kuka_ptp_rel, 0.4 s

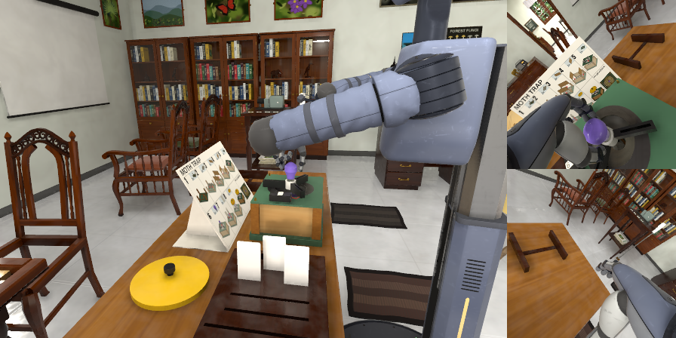R joints 114 87 -124 133 -132 86 -78, 420 -414 241, 4 3 -100, 62 -78 0, 96, tips 14 -27 114, 21 121 115, 4 122 115, -12 122 112, -28 115 94. L joints 71 5 -90 113 35 -100 96, 411 -97 195, 0 -1 -100, -99 11 0, 51, tips 15 -14 125, 24 -79 126, 6 -79 125, -10 -40 66, -21 -39 59. Torso joints 739. Base. Camera 167 881 501, 35 -89 -30, -93 -36 -2

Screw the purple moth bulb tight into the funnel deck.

R: PTP_REL {A1 0.00, A2 -0.04, A3 -0.03, A4 0.01, A5 -0.01, A6 0.01, A7 0.05}
L: PTP_REL {A1 9.07, A2 -13.39, A3 -6.41, A4 -17.40, A5 23.53, A6 -12.95, A7 43.95}
L: GRIP(45.5)
L: SET_thumb({thumb_x 0.1, thumb_y -3.4, thumb_z 0.0})
L: SET_index({index_x 0.0, index_y 3.6, index_z 0.0})
L: SET_middle({middle_x 0.0, middle_y 3.6, middle_z 0.0})
